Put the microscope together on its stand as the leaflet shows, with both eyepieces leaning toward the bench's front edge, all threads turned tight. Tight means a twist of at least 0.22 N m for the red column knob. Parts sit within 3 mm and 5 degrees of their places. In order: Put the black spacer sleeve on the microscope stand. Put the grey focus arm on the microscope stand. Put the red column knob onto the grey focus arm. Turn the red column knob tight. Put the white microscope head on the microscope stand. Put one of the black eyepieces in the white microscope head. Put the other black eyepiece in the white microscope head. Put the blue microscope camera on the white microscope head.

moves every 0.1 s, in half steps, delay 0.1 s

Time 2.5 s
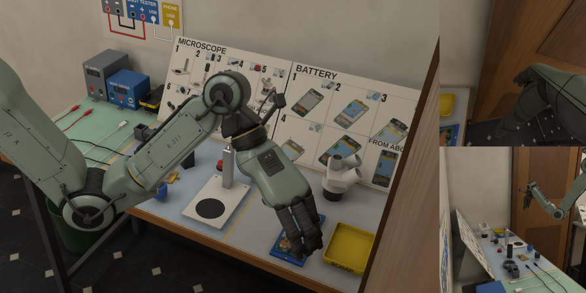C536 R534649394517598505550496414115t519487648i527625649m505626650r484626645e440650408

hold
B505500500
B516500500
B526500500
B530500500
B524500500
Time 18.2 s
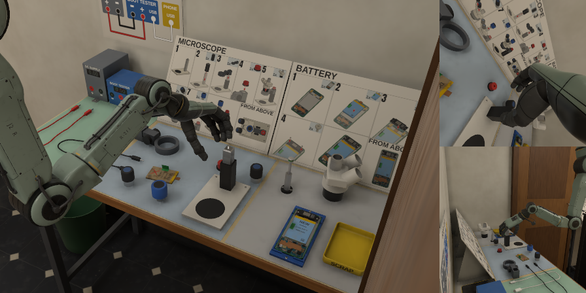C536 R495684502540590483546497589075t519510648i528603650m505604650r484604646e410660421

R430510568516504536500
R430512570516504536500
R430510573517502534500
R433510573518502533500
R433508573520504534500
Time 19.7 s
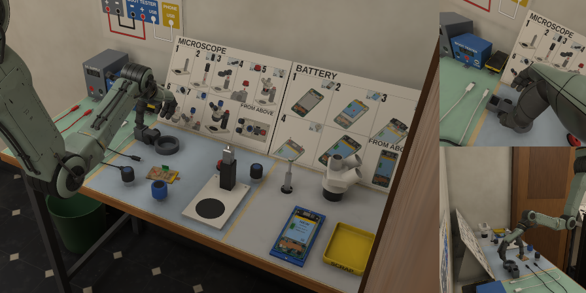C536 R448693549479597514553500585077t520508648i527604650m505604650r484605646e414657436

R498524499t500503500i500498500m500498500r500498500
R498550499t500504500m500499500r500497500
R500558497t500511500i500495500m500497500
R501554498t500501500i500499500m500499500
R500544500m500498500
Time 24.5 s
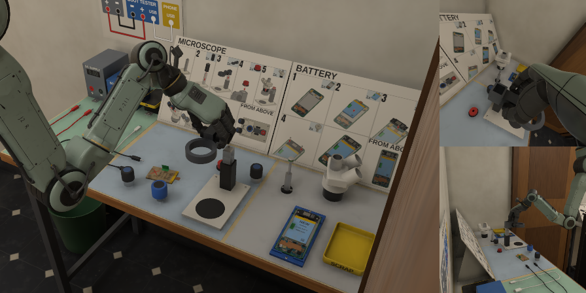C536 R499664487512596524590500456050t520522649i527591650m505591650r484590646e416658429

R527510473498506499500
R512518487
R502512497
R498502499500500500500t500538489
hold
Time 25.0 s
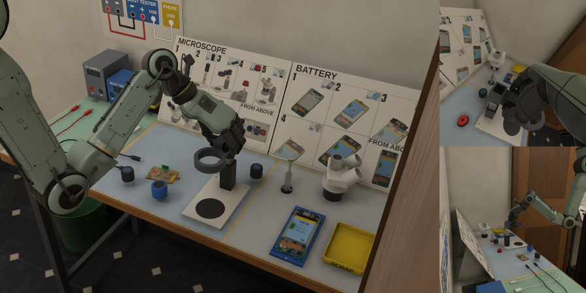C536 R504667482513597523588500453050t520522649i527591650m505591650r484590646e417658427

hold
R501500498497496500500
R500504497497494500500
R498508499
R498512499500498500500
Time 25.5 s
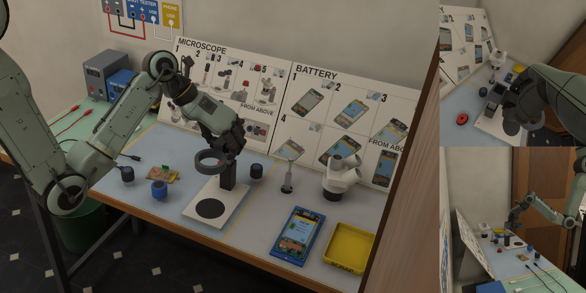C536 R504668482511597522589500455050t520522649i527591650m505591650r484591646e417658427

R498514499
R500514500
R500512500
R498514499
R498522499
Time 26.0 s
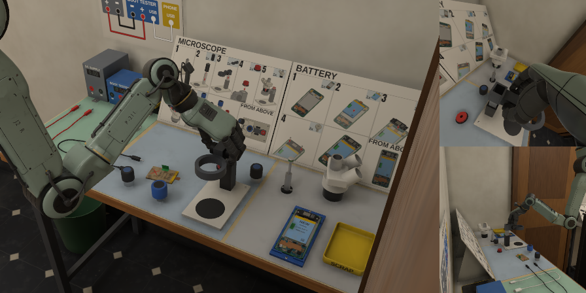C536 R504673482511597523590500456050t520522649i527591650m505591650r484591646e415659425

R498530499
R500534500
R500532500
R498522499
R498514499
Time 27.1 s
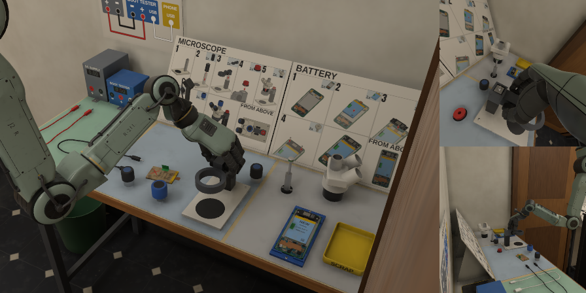C536 R504683482511597523590500456051t520521649i527591650m505591650r484591646e412660421

R500498500i500501500m500501500r500501500
R500496500t500501500i500501500m500501500r500502500
R500484500t500499500i500503500m500503500r500503500
R500468500t500494500i500507500m500507500r500506500
R500454500t500490499i500509500m500510500r500509500
R500448500t500489500i500511500m500511500r500510500
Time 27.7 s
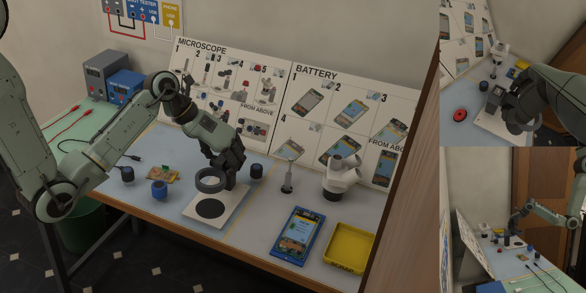C536 R505679482511597523590500456059t520517649i527595650m505595650r484595646e413659422

R500466500t500490500i500511500m500511500r500511500
Rt500491500i500511500m500511500r500511499
Rt500491500i500511500m500511500r500511499
Rt500490500i500511500m500511500r500511500
Rt500489500i500510500m500511500r500510500
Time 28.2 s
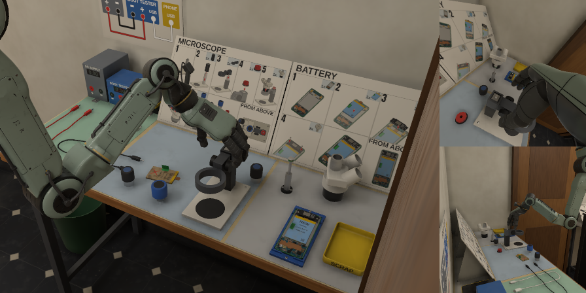C536 R504672482511597522590500456092t519502649i528612650m505612650r484611645e415659425

Rt500490499m500510500r500511500
Rt500492499i500505499
Rt500496499
hold
hold
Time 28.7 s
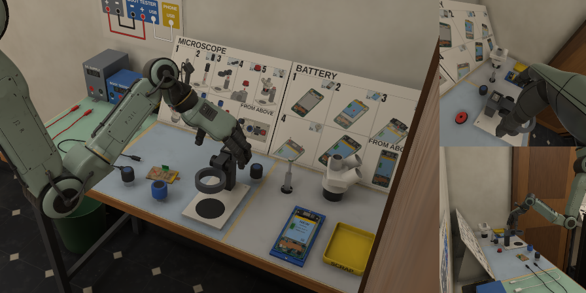C536 R505672482511597523590500456115t519487647i528625649m505625650r484626645e415659425

Rr500499500
Ri501501500m501500500r500479501
Ri502501500m502500500r501444487
Ri503500500m503500500r502426453
Rr502448440
Rr502478452
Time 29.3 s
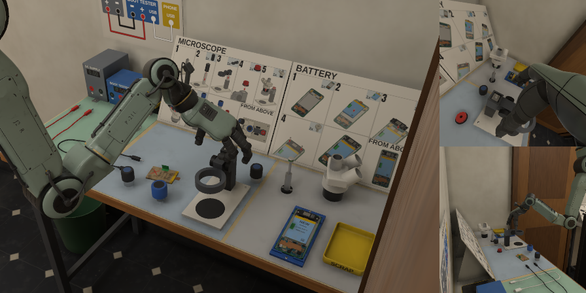C536 R505672482511597523590500456115t519487647i530624650m507625650r485557617e415659425

Rr501498477
Rr501500491
R500500503t500506501i501500500m500499500
R506502516498496499500t500509501i500496500m500495500r500500498
R514504532497492500500t500512501i500493500m500492500
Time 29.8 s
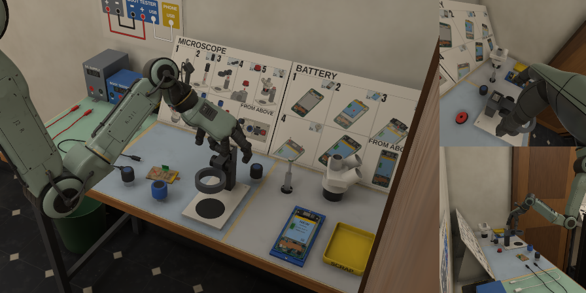C536 R505672482511597522590500456114t519490648i531621650m508625650r487549580e415659425

R519506546493482503500t500511500i500492499m500490500
R522510555490474503500t500511500m500489500
R520512558490468503500t500511500i500495499m500489500
R517512559490466503500t500511500i500493500m500489500
R511516557489464502500t500511500i500490500m500489500
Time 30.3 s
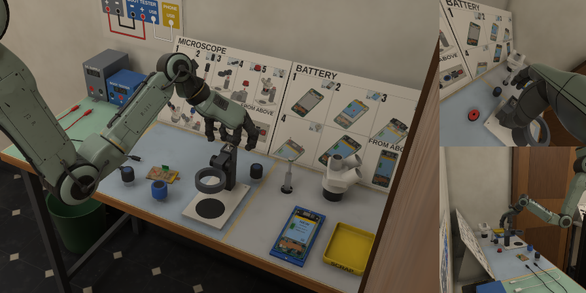C536 R510675496504599516597499477083t520508649i531610650m508609650r486549580e422657432

R504520557489464502500t500510500i500489500m500489500
R500526554490466500500t500503500i500489500m500489500
R496532551491464499500t500502500i500490500m500495500
R487540542491464499500t500502500i500495500m500495500
R481546533491466499500i500497500
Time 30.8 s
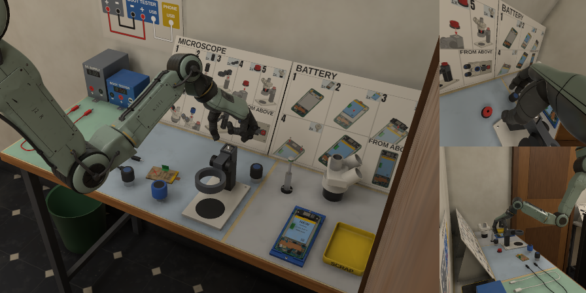C536 R510682511499600506599500512058t520517649i531594650m508595650r486548580e427654439

R480554525494468498500i500498500
R481558516495472497500t500510499i500493499m500494499r500500497
R485552507497482498500t499500500i500499500m500499500r501500500
R492540501501492498500t500499500i500501500m500501500r500500501
R497524500
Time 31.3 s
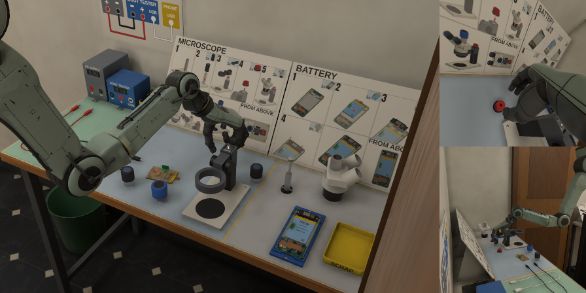C536 R506696516500600499594500535047t519523648i531589650m508590650r487548579e424655437

Ri500502500
hold
hold
R498520499499500502500t500503500i500497500m500497500
R498540499t500508499r500500499
R500546500t500501500i500499500m500499500
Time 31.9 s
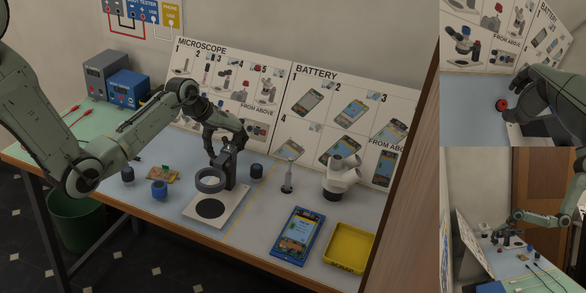C536 R506700515500600500594500535052t519520649i531592650m508592650r486549580e423655436

R500542500t500503500i500498500m500498500
R500532500t500498500i500499500m500499500
R500522500t500499500i500499500m500499500r500500501
R500512500
hold
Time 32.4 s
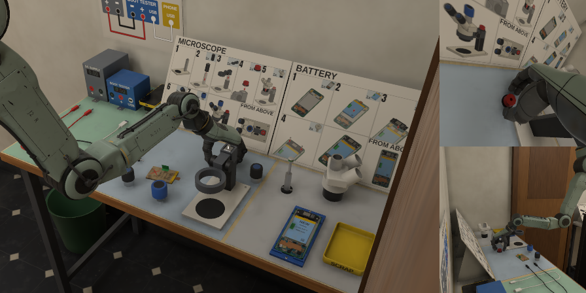C536 R506710516500600500594500535046t519524648i531589650m508589650r486549579e423656436

hold
Rt500501500i500498500m500499500
Rt500505500i500495500m500495500
Rt500508500i500491500m500492500
Rt500511500i500490500m500489500
Rt500510500i500489500m500489500
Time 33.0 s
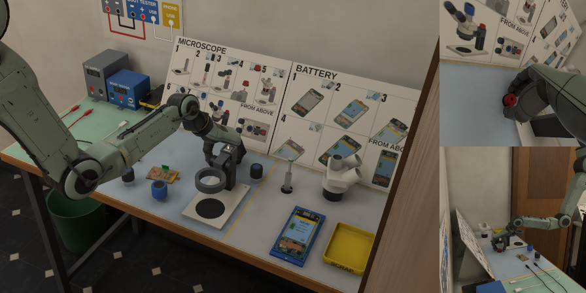C536 R506711516500600500594500535035t519529648i531582650m508583650r486549580e423656435

Rt500510500i500495500m500495500
Rt500498500i500499500m501500500
Rt501508498i499496499m500496498r500500498
Rt502517495i499491497m500491496r500500496
Rt503525492i498488496m499488495
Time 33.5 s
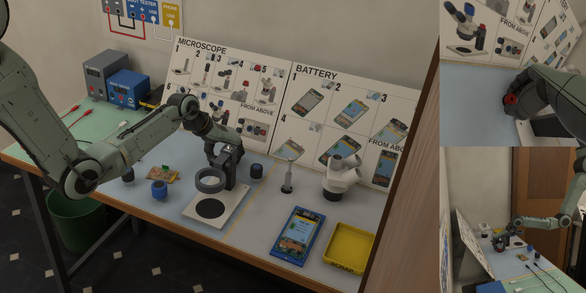C536 R506711516500600500594500535024t519533649i531576650m508577650r486549579e423656435

R500498500r500500496
R500492500t502524492i498488496m499486495r500500497
R500482500r500500497
R501470498r500500497
R500458497500496500500t503523493i498487496r500501497
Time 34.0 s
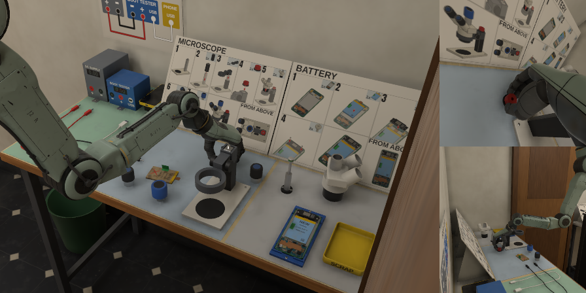C536 R506708515500600500594500535022t519536648i531575650m508577650r487549574e423656435

R499442494498486499500
R500428490498478499500r500501497
R500418486498472499500
R501416481500468497500r500501497
R502416477500466497500
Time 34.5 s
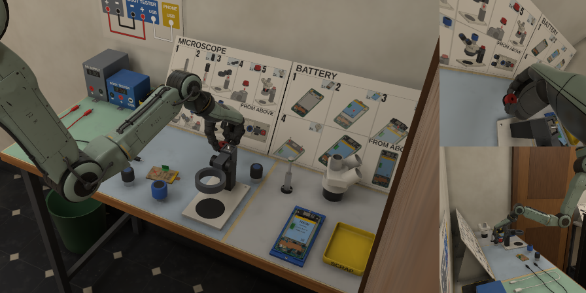C536 R506689513502600499585499552022t519535648i530575650m508577650r486550569e423656434

R500418473498468499500
R502424467498468499500
R504436461501470498500
R508452451501472498500
R509468443500476500500
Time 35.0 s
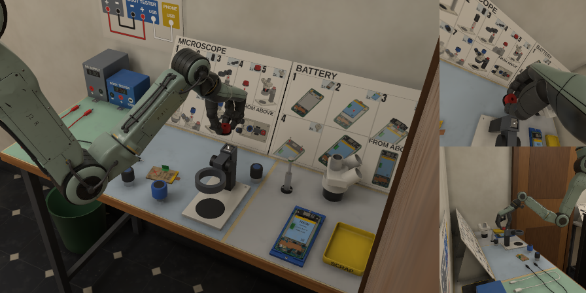C536 R506669503506600501566496575022t519535648i530575650m508577650r486551568e427656432

R509486443500484500500
R509502450500490500500
R507514466499494502500
R504520483
R502514494
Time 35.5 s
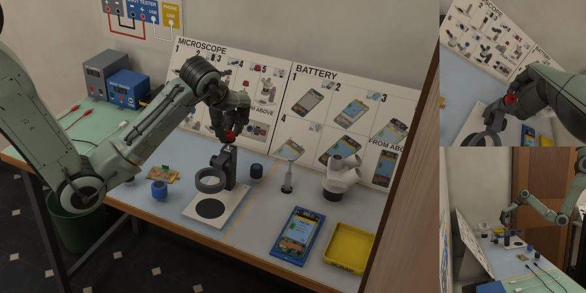C536 R508668491506600502556495583022t519535648i530575650m508577650r486551568e428656426

R501504498500500500500
hold
hold
R500506500
R500510503
R500512503
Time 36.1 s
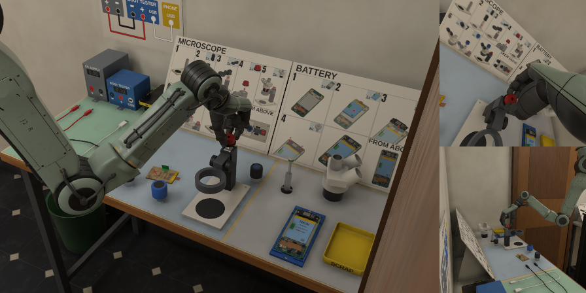C536 R509670490506600502556495583022t519535648i530575650m508577650r486551568e427657426

R502512501m499485493r500501499
R500512500
R500510500500504500500
R500506500500530500500
R500502500500558500500
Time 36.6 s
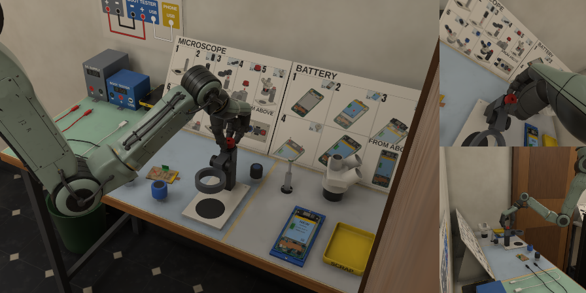C536 R509673491505600501560496580022t519535648i530575650m507577650r486552567e426657425

R500502500500570500500
R500502500500572500500
R500502500500572500500
R500502500500572500500
R500502500498574499500
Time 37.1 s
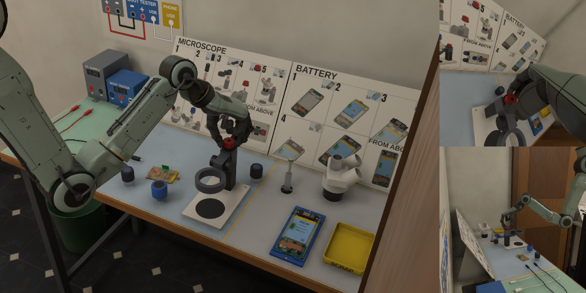C536 R509673491505600499596496526022t519535648i530575650m507577650r486552567e421657428

R502502501497576500500
R502502501499580502500
R502502501500580500500
R500502500498552499500
R500502500497518500500
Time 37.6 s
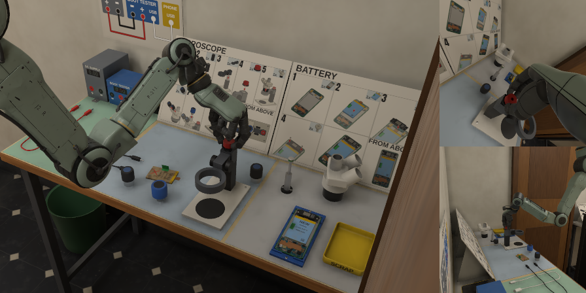C536 R509673491503600496589495455022t519535648i530575650m507577650r486552567e428653442

hold
R500502497502500501500
hold
hold
R501500498t502519494i499491497m500489495
R503500500500500500500t501507498i500496499m500496498
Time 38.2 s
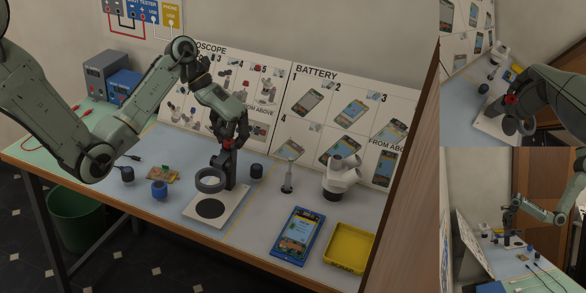C536 R509673491502600496587496452022t519535648i531575650m507576650r486552567e429652444

R504500498t500499500i500501500m500501500
R505500496
R509500494506500502500m500502500
R513500495509498504500t500501500i500502500
R525500503505486503500t500500499i500503500m500503500
R540500514502474501500t501498499i500508500m500506500r500499503
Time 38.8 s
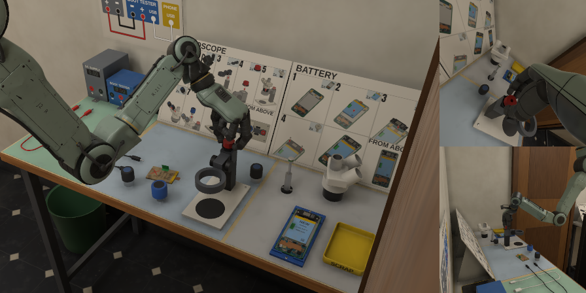C536 R510673491501600499587499451029t519529649i531576650m507578650r486552567e430652443

R547502514500468500500t502500499i500508500m500507500r500497507
R548500505501468498500t503505499m501505500r500497509
R542498493501468498500t500508499i500503500r500498508
R533498482501466498500t498509499r500500506
R517498476501466498500t495508499
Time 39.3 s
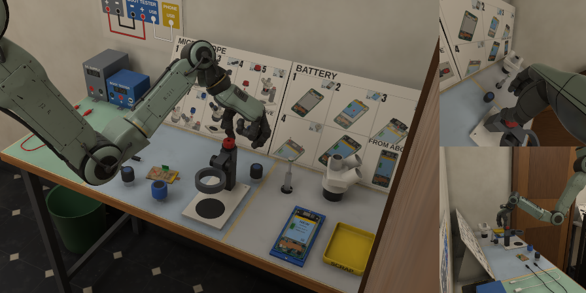C536 R521673493500600499597500477044t524522649i531585650m508585650r487548576e434651442

R501500474503466500500t494504499r500500502
R484500481503468500500t497500500
R474500489501468498500t499498501
R467500498500468500500t501497501
R460502508500468500500t501495501
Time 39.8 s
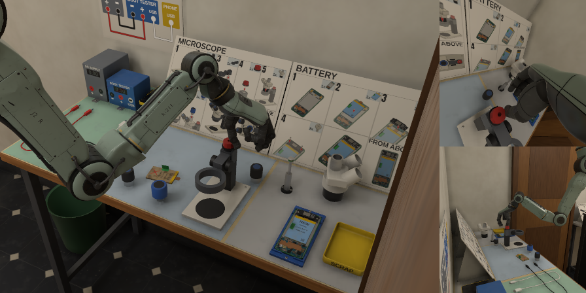C536 R520673487500600500600499508035t518531647i531585650m508585650r487548579e430655433

R460502521500468500500t502493501
R467500533500470500500t505492502
R480500545500470500500t507494502
R495502548502468501500t509499501
R513502544502468501500
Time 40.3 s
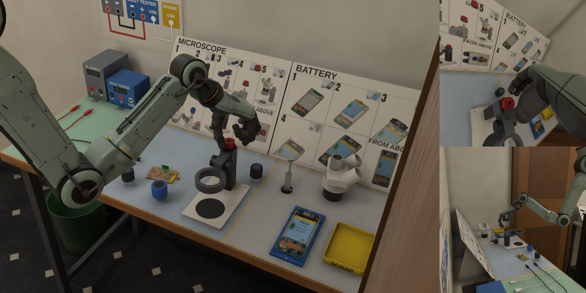C536 R512673493501600500593499538046t516521649i531585650m508585650r487548579e426656430

R526500536502470501500t505506499
R533498526502470501500t501508499
R532498513500468500500t498508499
R527498500501468498500t495507499
R519498487503468500500t494504499
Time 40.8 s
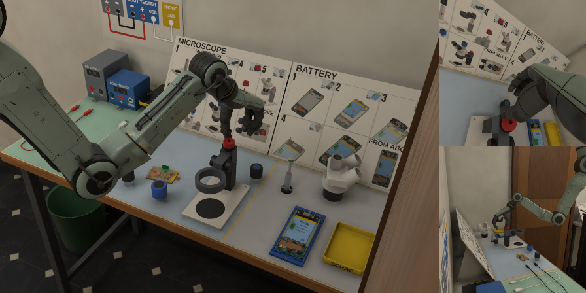C536 R517673502500600499577500564041t527525649i531585650m508585650r487548579e434653434

R507500476502468501500t496500500
R494500471500470500500
R478500472500470500500t498495501
R467502474500468500500t499493501
R457502484499468502500t501491501
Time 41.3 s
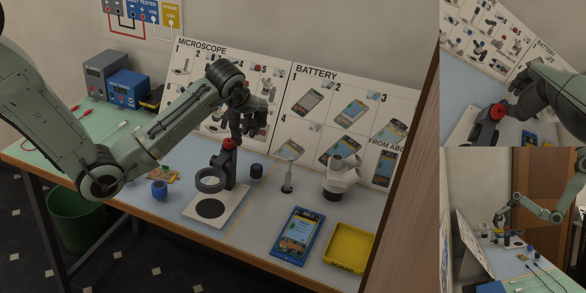C536 R518673496501600500554499584033t517533648i531585650m508585650r487548579e437653431

R454502496499470502500t504491501
R456500513500470503500t507494501
R463500528500470503500t508498501
R477502540499468502500t507503501
R489502543500468500500t506506500
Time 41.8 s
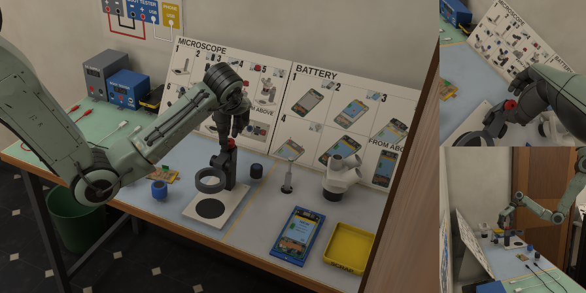C536 R507673496501600500526500596048t518518649i531585650m508585650r487548579e436654429

R500500542502470501500t503510499
R512498535502470501500t499511499
R519498521500468500500t495510499
R524500505500468500500t494505499
R523500489500468500500t496500500
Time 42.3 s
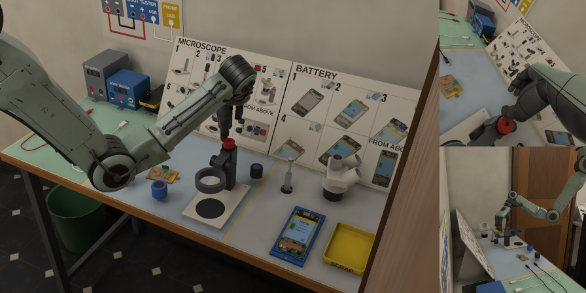C536 R508673505501600500496500600039t523528649i531585650m508585650r487548579e444649436

R516498477500470500500t498497500
R507498466499470502500
R497502459499470502500t500493501
R486502458499474502500t502491501
R476502461499480502500t504491502
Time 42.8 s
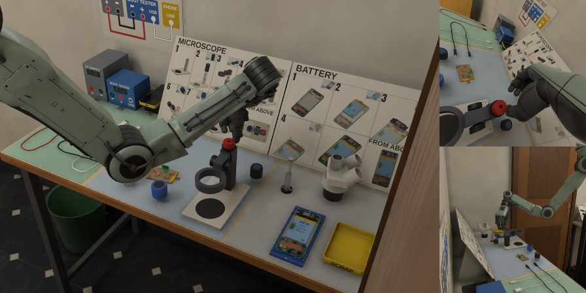C536 R511673499501600500466500594034t516532647i531585650m508585650r487548579e453644436

R479500478t507494501
R487500493500498500500t508498501
Rt506501500
Rt503503500
Rt501504500
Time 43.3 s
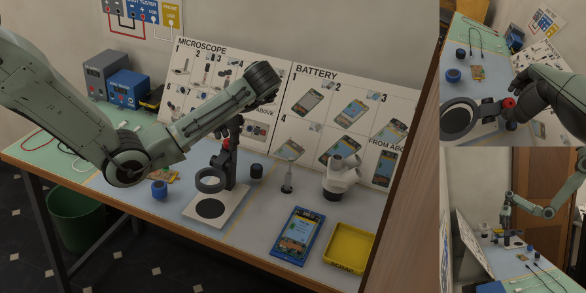C536 R508673494501600501457500590045t521521649i531585650m508585650r487548579e452645434

Rt500506499
R490500500t499506499
R473500503t498506499
R465500512t499507499
R464502526t500509499
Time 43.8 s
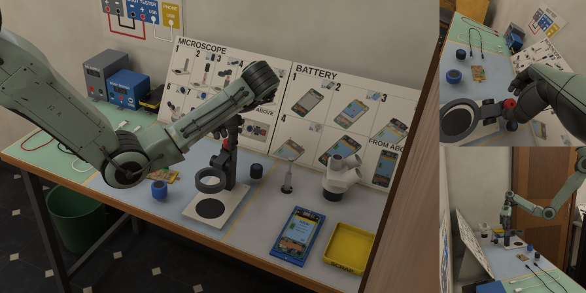C536 R506673493501600500457500591045t520521649i531585650m508585650r487548579e450646434

R475502541t500512499
R493500547t497513499
R513500544
R528500530t496503499
R533500509t499496500
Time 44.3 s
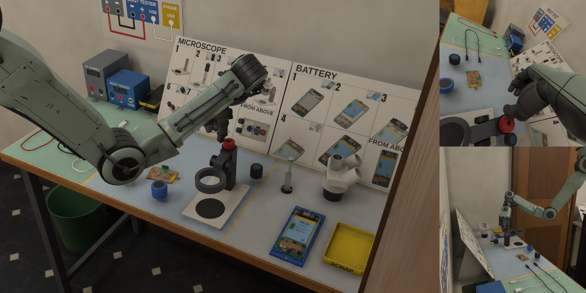C536 R502674503500600500457500591034t520532648i531585650m508585650r487548579e449646438

R535498488t500494500
R529498474t500495501
R520500462t501494501
R506504457t502492501
R489504457t504491501
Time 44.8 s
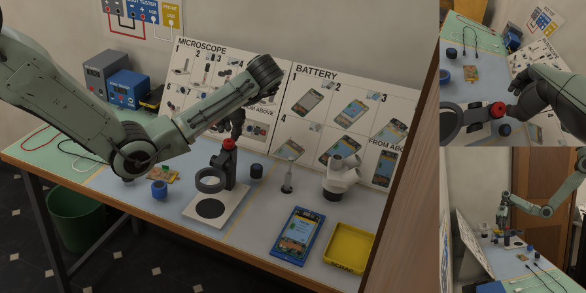C536 R510673500501600501457500590034t517533648i531585650m508585650r487548579e454643438

R472502467t506491502
R458500487t508496501
R455500507t508501501
R463502525t506505500
R478502538t504508500
